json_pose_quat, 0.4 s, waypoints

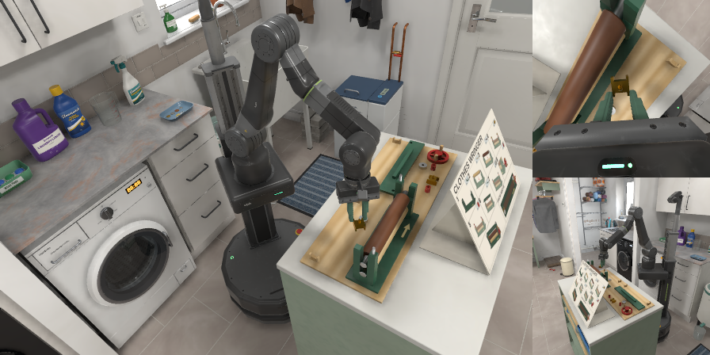R 523 196 138, 12 -3 -99, -29 -96 0, 29. Base. Camera 1128 -175 937, -74 15 -66, 33 93 -15
{"arm": {"position": [0.523, 0.196, 0.138], "rotation": [0.008, 0.987, -0.147, 0.061], "gripper": 0.029}, "base": [0.000, 0.000, 0.000]}

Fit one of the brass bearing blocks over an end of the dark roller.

{"arm": {"position": [0.570, 0.171, 0.199], "rotation": [-0.005, 0.995, 0.075, 0.059], "gripper": 0.000}}
